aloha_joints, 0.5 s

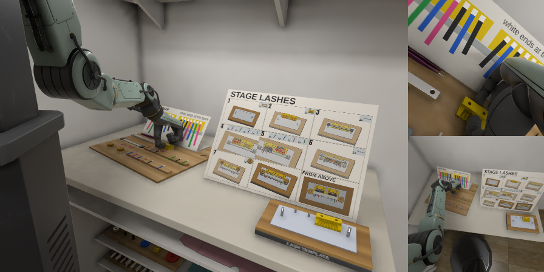R joints 16 12 69 -25 -48 42, 618 -202 12, 3 -3 -100, 69 -72 4, 11, tips 22 35 129, 24 78 130, 8 52 89, -14 48 80. Torso joints 826. Base. Camera -353 -259 384, 94 -8 -32, -8 -100 3
[0.274, 0.203, 1.202, -0.440, -0.843, 0.731, 0.10, 0.022, 0.035, 0.129, 0.024, 0.078, 0.130, 0.008, 0.052, 0.089, -0.014, 0.048, 0.080, 0.826, 0.000, 0.000, 0.000]

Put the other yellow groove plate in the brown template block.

[0.274, 0.207, 1.198, -0.438, -0.845, 0.729, 0.03, 0.022, 0.040, 0.129, 0.024, 0.073, 0.130, 0.008, 0.052, 0.089, -0.014, 0.048, 0.079, 0.826, 0.000, 0.000, 0.000]
